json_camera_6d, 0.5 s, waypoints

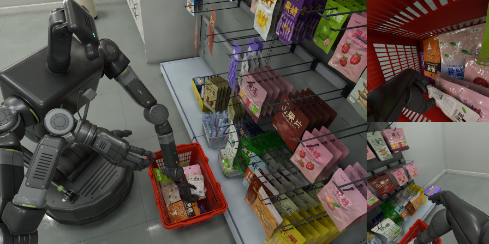R -129 67 728, 54 9 84, 66 57 -48, 96, tips 15 -12 123, 21 106 124, 4 106 125, -13 107 122, -28 104 102. L 57 381 1333, 67 19 72, 18 -98 9, 22, tips 15 -27 125, 21 -64 125, 4 -63 126, -12 -63 122, -28 -64 109. Camera 1370, 1 -69 -72
{"right": {"position": [-0.129, 0.067, 0.728], "rotation": [0.526, -0.814, -0.247, 0.660, 0.574, -0.485], "gripper": 0.096, "thumb": [0.015, -0.012, 0.123], "index": [0.021, 0.106, 0.124], "middle": [0.004, 0.106, 0.125], "ring": [-0.013, 0.107, 0.122], "little": [-0.028, 0.104, 0.102]}, "left": {"position": [0.057, 0.381, 1.333], "rotation": [-0.722, -0.069, 0.688, 0.177, -0.980, 0.088], "gripper": 0.022, "thumb": [0.015, -0.027, 0.125], "index": [0.021, -0.064, 0.125], "middle": [0.004, -0.063, 0.126], "ring": [-0.012, -0.063, 0.122], "little": [-0.028, -0.064, 0.109]}}

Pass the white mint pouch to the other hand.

{"right": {"position": [-0.129, 0.067, 0.727], "rotation": [0.525, -0.816, -0.243, 0.663, 0.571, -0.484], "gripper": 0.096, "thumb": [0.015, -0.012, 0.123], "index": [0.021, 0.106, 0.124], "middle": [0.004, 0.106, 0.125], "ring": [-0.013, 0.107, 0.122], "little": [-0.028, 0.104, 0.102]}, "left": {"position": [0.057, 0.385, 1.332], "rotation": [-0.740, -0.052, 0.671, 0.173, -0.978, 0.115], "gripper": 0.003, "thumb": [0.015, -0.037, 0.125], "index": [0.021, -0.054, 0.126], "middle": [0.004, -0.053, 0.126], "ring": [-0.012, -0.052, 0.122], "little": [-0.028, -0.055, 0.109]}}
